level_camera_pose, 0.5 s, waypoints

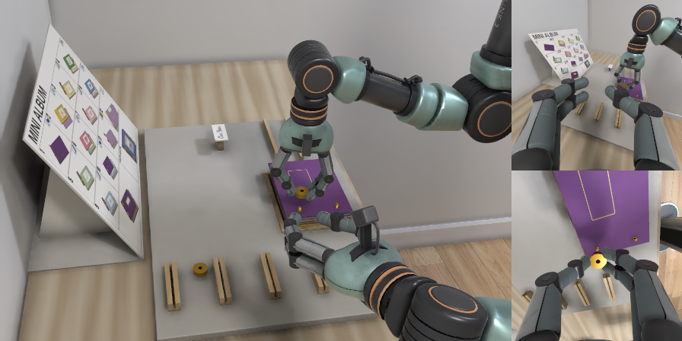R 101 659 854, 0 100 0, 100 0 -5, 14, tips 0 -16 145, 12 15 146, -12 15 146. L 87 509 587, -45 20 87, 89 0 46, 23, tips 0 21 145, 12 -20 146, -12 -19 146. Base. Camera 1554, 2 59 81, 100 -3 0
R525665463500600500600500495014t500500500i500500500m500500500 L522627397455520587589500546023t500500500i500500500m500500500 B500500500

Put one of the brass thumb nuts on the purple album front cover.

R525669464501600499600499495001t500510496i500493498m500492497
